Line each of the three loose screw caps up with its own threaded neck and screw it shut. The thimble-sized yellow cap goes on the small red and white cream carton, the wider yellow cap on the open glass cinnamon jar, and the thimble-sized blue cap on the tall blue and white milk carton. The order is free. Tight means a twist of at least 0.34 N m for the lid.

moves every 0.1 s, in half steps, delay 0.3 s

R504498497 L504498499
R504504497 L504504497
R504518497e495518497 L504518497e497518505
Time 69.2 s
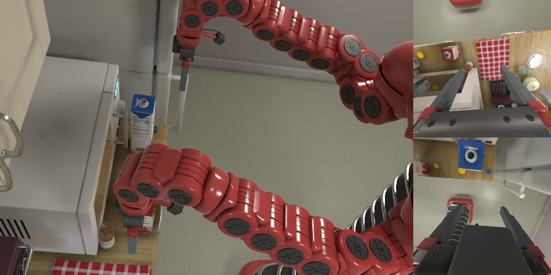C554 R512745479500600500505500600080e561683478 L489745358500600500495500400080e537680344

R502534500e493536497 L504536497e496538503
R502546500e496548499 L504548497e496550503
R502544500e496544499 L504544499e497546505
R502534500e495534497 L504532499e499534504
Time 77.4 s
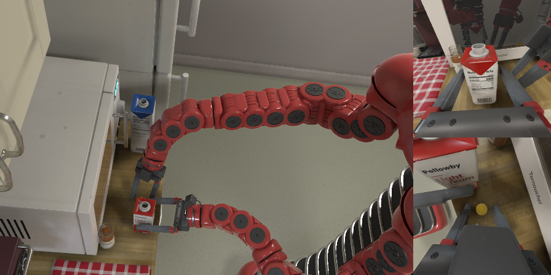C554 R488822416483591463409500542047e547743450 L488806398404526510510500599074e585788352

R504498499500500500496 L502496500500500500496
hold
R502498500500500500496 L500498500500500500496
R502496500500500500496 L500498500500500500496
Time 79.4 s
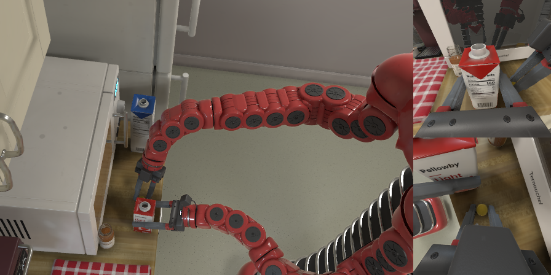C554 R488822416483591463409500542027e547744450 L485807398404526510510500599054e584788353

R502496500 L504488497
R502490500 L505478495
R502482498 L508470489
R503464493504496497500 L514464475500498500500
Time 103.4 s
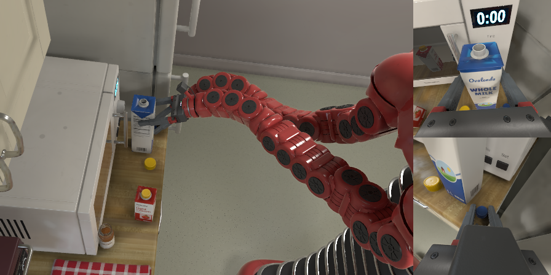C554 R491821486427557463455500589027e582777482 L483780470409542505505500600064e581744431

L581468408501462504500
R503492495 L581476398501464504500
R503484493502500500500 L572484393501470504500
R503474481504496497500 L554486392
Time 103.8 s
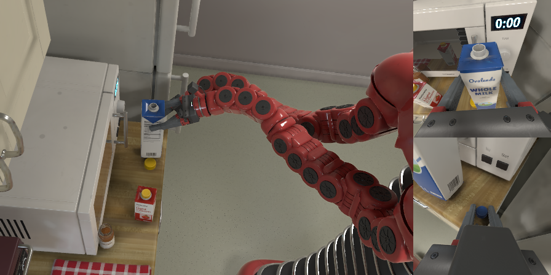C554 R492821487427557463455500589027e582777482 L492775460410542491490500600064e589746431

R505466467504490497500 L544490396503492504500
R510458446505484493500 L534494395501500504500
R515454427506476489500 L530496392500506502500
R520450406508470487500 L529498388498508502500e474544373
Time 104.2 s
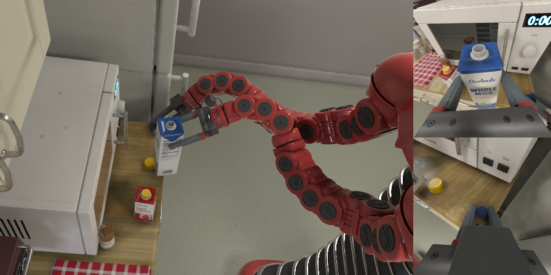C554 R492819485428559463454500589027e582777481 L505773442412542478476500597064e594758422

R521448391508462485500 L530498384498510502500e479540368
R524446383508460485500 L528504382e500546383
R523444379506456485500 L525510379498502502500e520554406
R525444377504456487500 L520516380500494502500e538558431
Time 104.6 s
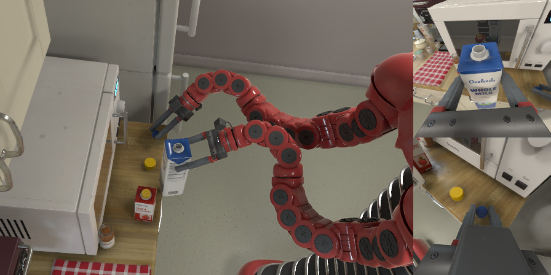C554 R494811472438564456441499581027e578774475 L510773424411542482480500598064e590769401

R525446377502454488500 L515524378500486502500e547558450
R527444376498454488500e459436468 L511534377500480502500e553556465
R527442376496454490500e463426473 L509538375500476502500e557552479
R529442378495456493500e475422482 L510540381500474500500e557542489
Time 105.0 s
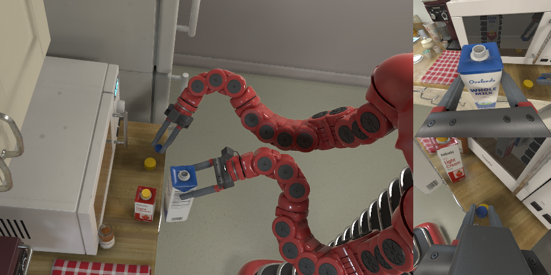C554 R498802451457571445423502563027e571767467 L514776404411542484482500598064e592777383

R533440377495456497500e477430485 L509536393498476500500e545532493
R534440379496458501500e477440485 L509526416498480500500e529522489
R536440381494458503500 L509518438500486500500
R538442381492458503500 L506508463500490502500
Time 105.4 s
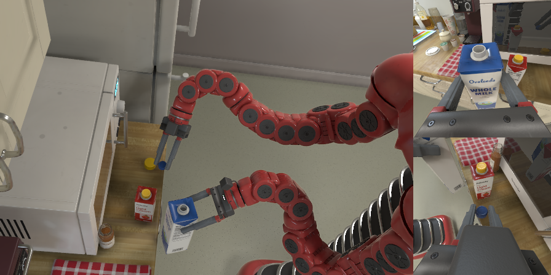C554 R502792429477572434409508540027e564755461 L515784382413541472469500595064e603787377

R538440381490460504500
R538442381488460504500 L503496495500498502500
R538440379487460506500e464454475
R534440383485462506500e462450476
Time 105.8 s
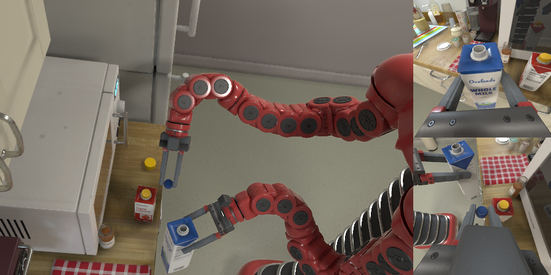C554 R508782407495569428401507515027e560746457 L516788372416541465461500592064e606790375

R535444385485464506500e462454465
R531452398485470506500e466460465
R525464415485476506500e473474468
R519478442488484504500e480486477
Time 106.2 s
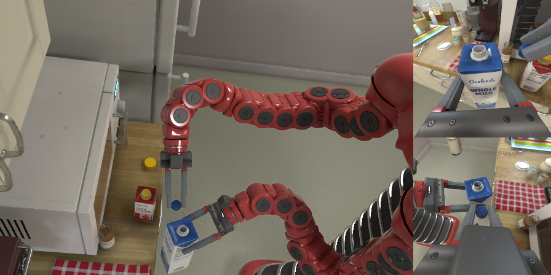C554 R514772386511564424401505490027e554737452 L516788372416541465461500592064e606790375

R513492468492490503500
R508498485
hold
hold
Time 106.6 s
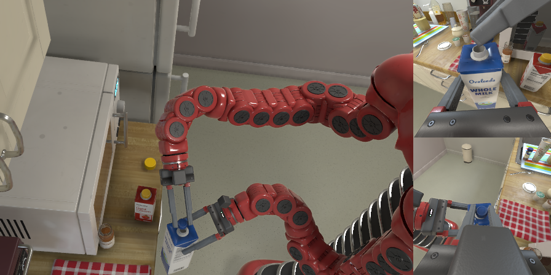C554 R518767372521558421403501475027e549732446 L516788372416541465461500592064e606790375

hold
L504494499498500502500
hold
R504498501
